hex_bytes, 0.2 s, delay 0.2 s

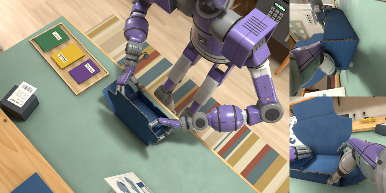R 42 1368 778, 37 70 -62, -77 -15 -63, 96, tips 16 -11 123, 21 96 126, 12 110 123, -12 92 121. L 140 1395 589, -61 54 -59, 76 19 -62, 18, tips 13 -34 123, 21 -68 125, 4 -66 124, -12 -65 122. Base. Camera 2167, 6 87 50, 100 -7 0

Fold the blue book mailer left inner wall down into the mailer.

80080080080080080021A8008008008008008008008008008008008008258038137A27EA8BFFFF7F47D77E980081080080080080080080E800800800800
